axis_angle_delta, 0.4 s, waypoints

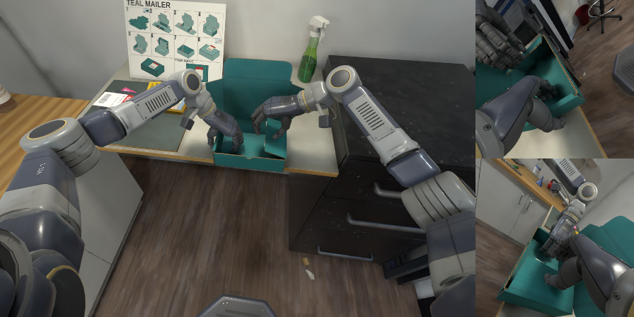R 581 -8 1000, 1 25 -97, 5 97 25, 37, tips 16 17 124, 21 68 125, 4 71 125, -12 73 122, -27 75 109. L 577 124 921, 0 11 -99, -3 99 11, 52, tips 15 -13 124, 21 -80 125, 4 -80 125, -12 -81 121, -28 -83 109. Base. Head 8 52. Camera 106 9 1475, 61 9 -79, 14 -99 0

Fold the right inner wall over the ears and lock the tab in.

right position: -0.3 -5.2 2.0; rotation: 0.11 0.17 0.98 0.5; gripper: 4.4; thumb: 0.0 0.1 0.0; index: 0.0 0.7 0.1; middle: 0.0 0.5 0.1; ring: 0.0 0.3 0.0; little: 0.0 0.3 0.0
left position: -0.3 0.5 -1.3; rotation: 0.95 0.21 -0.24 2.2; gripper: 5.3; thumb: 0.0 -0.1 0.0; index: 0.1 -0.4 0.1; middle: 0.0 0.0 0.0; ring: 0.0 0.0 0.0; little: 0.0 0.1 0.0
head: -0.1 0.0
